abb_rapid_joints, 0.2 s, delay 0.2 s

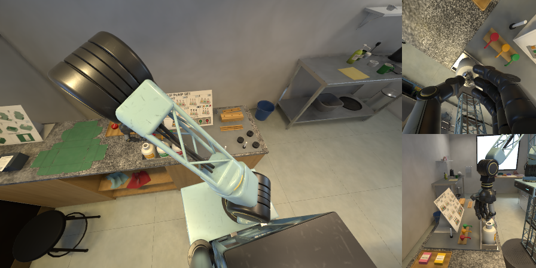R joints -58 40 -23 100 17 45 90, 578 440 224, 2 -4 -100, 46 -89 4, 19, tips 0 -21 175, 30 16 178, 0 21 178, -30 17 177. Torso joints 659. Base. Camera 10 185 940, 56 -15 -81, -26 -97 0
MoveAbsJ [-57.8,39.5,-22.6,99.6,16.8,45.2,90.2], vmax, fine, tool0;
g_MoveTo 18.8;
Set_thumb [0.0,-21.3,175.5];
Set_index [30.3,16.5,177.6];
Set_middle [0.0,20.8,178.4];
Set_ring [-30.3,17.4,177.3];
Set_torso [659.2];
Set_base [0.0,0.0,0.0];

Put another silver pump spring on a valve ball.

MoveAbsJ [-59.1,38.1,-22.6,104.0,16.7,42.6,90.7], vmax, fine, tool0;
g_MoveTo 4.1;
Set_thumb [0.0,-18.4,174.1];
Set_index [30.3,16.4,177.7];
Set_middle [0.0,15.1,176.6];
Set_ring [-30.3,17.3,177.3];
Set_base [0.2,0.1,0.0];
